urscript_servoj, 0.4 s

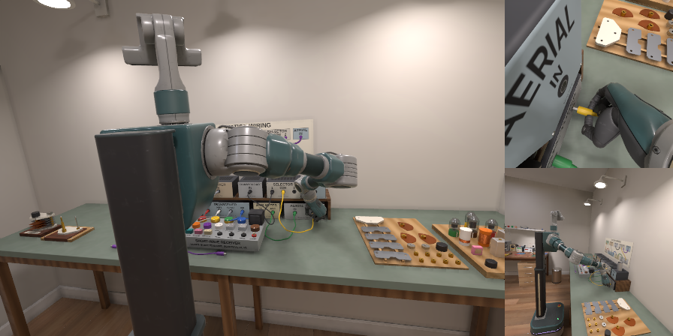R joints 64 48 -87 71 53 -62 141, 646 -341 26, 42 33 -84, -8 -91 -40, 1, tips 16 35 105, 18 58 107, 6 45 62, -10 43 56, -22 42 51. Torso joints 772. Base. Camera -472 -290 529, 96 20 -21, 19 -98 -6
servoj([1.1152, 0.8415, -1.5138, 1.2322, 0.9222, -1.0863, 2.4696])
rq_move(251)
set_thumb([0.016, 0.035, 0.105])
set_index([0.018, 0.058, 0.107])
set_middle([0.006, 0.045, 0.062])
set_ring([-0.010, 0.043, 0.056])
set_little([-0.022, 0.042, 0.051])
set_torso([0.772])
set_base([0.000, 0.000, 0.0000])

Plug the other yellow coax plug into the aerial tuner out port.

servoj([1.1068, 0.8558, -1.5119, 1.2522, 0.9141, -1.0814, 2.4775])
rq_move(255)
set_thumb([0.021, 0.056, 0.093])
set_index([0.023, 0.037, 0.093])
set_middle([0.006, 0.045, 0.063])
set_ring([-0.010, 0.044, 0.056])
set_little([-0.021, 0.042, 0.050])
set_base([0.000, 0.000, 0.0017])
